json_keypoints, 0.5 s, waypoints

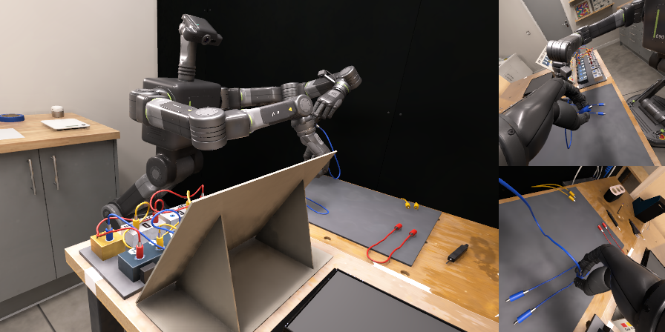R 567 -11 973, -18 5 -98, 98 11 -17, 7, tips 15 35 124, 23 56 125, 6 56 125, -10 42 56, -22 41 51. L 502 157 1114, -30 -13 -95, 3 99 -14, 9, tips 15 -33 124, 23 -58 125, 7 -58 125, -10 -43 56, -22 -42 51. Base. Camera 814 -949 1292, -43 84 -32, 87 48 8
{"right": {"points": [588.7, -16.0, 1091.5, 554.3, -12.0, 975.8, 580.5, -9.2, 971.2], "thumb": [15.5, 34.7, 124.1], "index": [23.3, 56.3, 125.1], "middle": [6.1, 56.5, 125.3], "ring": [-9.9, 42.3, 56.1], "little": [-21.7, 41.3, 51.1]}, "left": {"points": [537.7, 172.7, 1227.5, 502.7, 171.8, 1111.8, 501.8, 142.7, 1116.0], "thumb": [15.1, -33.3, 124.0], "index": [23.0, -57.7, 125.3], "middle": [6.8, -57.6, 124.8], "ring": [-10.3, -43.0, 56.1], "little": [-22.0, -41.7, 50.6]}, "base": [0.0, 0.0, 0.000]}

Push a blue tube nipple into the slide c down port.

{"right": {"points": [630.5, -33.1, 1121.0, 606.1, -23.2, 1003.5, 625.9, -21.8, 1001.2], "thumb": [15.5, 47.6, 119.1], "index": [22.7, 50.5, 123.2], "middle": [6.3, 50.6, 123.2], "ring": [-10.0, 42.6, 56.0], "little": [-21.3, 41.3, 51.0]}, "left": {"points": [539.4, 172.8, 1150.2, 523.5, 177.5, 1030.9, 514.2, 160.0, 1033.1], "thumb": [15.5, -43.0, 121.1], "index": [22.4, -53.5, 124.0], "middle": [6.5, -53.4, 122.7], "ring": [-10.7, -42.5, 55.7], "little": [-21.6, -41.7, 50.6]}}
